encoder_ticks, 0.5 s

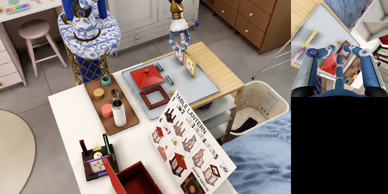R joints -67 41 -37 79 3 49 117, 556 355 255, 45 -8 -89, 17 -97 18, 27, tips 0 -21 147, 18 11 146, -19 11 146. Torso joints 589. Base. Camera 1507 -288 1195, -60 27 -75, 45 89 -4
1281,2514,1623,2941,2086,2607,3381,27,0,-21,147,18,11,146,-19,11,146,589,0,0,2048

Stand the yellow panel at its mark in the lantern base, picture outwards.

1319,2628,1740,2848,2111,2585,3597,27,0,-21,147,18,11,146,-19,11,146,590,0,0,2048
